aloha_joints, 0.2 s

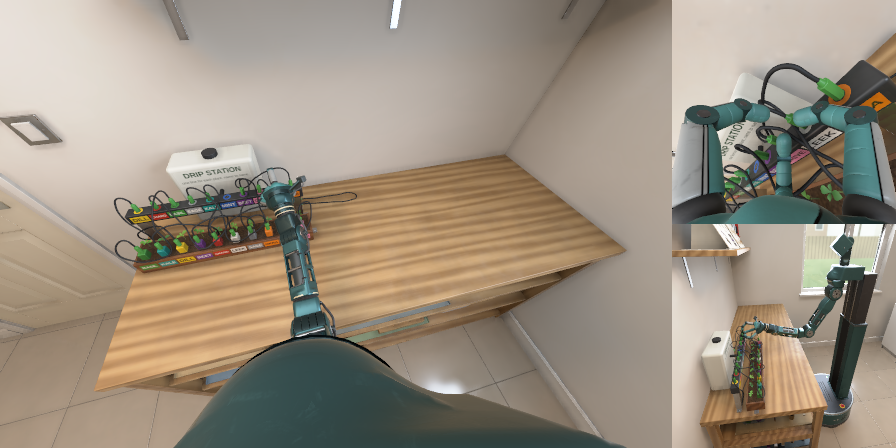R joints -1 23 81 -29 16 -150, 745 46 201, 97 15 -21, -21 -5 -98, 31, tips 0 -27 139, 18 10 136, -20 12 136. Torso joints 638. Base. Camera 105 -18 708, 62 -15 -77, -24 -97 0
[-0.017, 0.399, 1.413, -0.500, 0.282, -2.611, 0.21, 0.000, -0.027, 0.139, 0.018, 0.010, 0.136, -0.020, 0.012, 0.136, 0.638, 0.000, 0.000, 0.000]

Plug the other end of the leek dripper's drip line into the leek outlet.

[-0.011, 0.332, 1.573, -0.733, 0.210, -2.370, 0.18, 0.000, -0.022, 0.137, 0.019, 0.010, 0.136, -0.018, 0.011, 0.136, 0.638, 0.000, 0.000, 0.000]
